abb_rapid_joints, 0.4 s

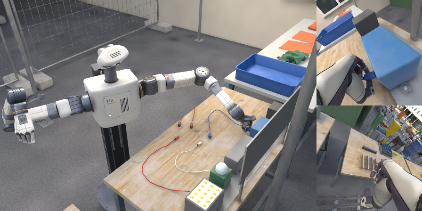R joints -54 79 108 120 99 -105 20, 317 -461 352, 0 0 -100, 100 0 0, 20, tips 17 22 106, 17 71 108, 6 44 75, -10 40 66, -22 39 59. L joints 96 85 -114 80 -126 79 -59, 421 730 36, 16 8 -98, 40 -92 -2, 4, tips 15 -33 106, 18 -59 108, 6 -45 63, -10 -43 56, -22 -42 51. Torso joints 673. Base. Camera 1457 -327 1221, -75 33 -57, 42 91 -3
T_ROB_R: MoveAbsJ [-53.5,78.7,107.8,120.1,99.0,-104.8,19.9], vmax, fine, tool0;
T_ROB_R: g_MoveTo 20.1;
T_ROB_R: Set_thumb [16.7,22.2,106.1];
T_ROB_R: Set_index [17.1,71.1,107.6];
T_ROB_R: Set_middle [6.1,43.7,74.6];
T_ROB_R: Set_ring [-9.9,40.5,66.2];
T_ROB_R: Set_little [-21.7,39.1,59.1];
T_ROB_L: MoveAbsJ [96.1,85.2,-114.4,80.2,-126.0,79.0,-58.6], vmax, fine, tool0;
T_ROB_L: g_MoveTo 4.3;
T_ROB_L: Set_thumb [15.1,-32.7,106.1];
T_ROB_L: Set_index [18.3,-59.1,108.0];
T_ROB_L: Set_middle [6.4,-44.8,62.6];
T_ROB_L: Set_ring [-10.0,-42.6,56.2];
T_ROB_L: Set_little [-21.9,-42.0,50.9];
Set_torso [673.4];
Set_base [0.0,0.0,0.0];

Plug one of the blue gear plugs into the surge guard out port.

T_ROB_R: MoveAbsJ [-53.6,78.6,107.7,120.0,98.9,-104.7,19.8], vmax, fine, tool0;
T_ROB_R: Set_thumb [17.2,22.3,106.0];
T_ROB_R: Set_index [17.1,71.2,107.7];
T_ROB_R: Set_middle [6.1,43.7,74.7];
T_ROB_R: Set_ring [-9.9,40.5,66.4];
T_ROB_R: Set_little [-21.5,39.1,59.1];
T_ROB_L: MoveAbsJ [96.3,85.2,-114.0,80.9,-126.1,79.8,-58.4], vmax, fine, tool0;
T_ROB_L: g_MoveTo 0.0;
T_ROB_L: Set_thumb [19.9,-53.0,93.9];
T_ROB_L: Set_index [26.3,-29.2,83.0];
T_ROB_L: Set_middle [6.4,-44.8,62.5];
T_ROB_L: Set_ring [-10.3,-42.0,56.4];
T_ROB_L: Set_little [-21.2,-41.3,51.0];
Set_base [0.1,-0.1,0.0];
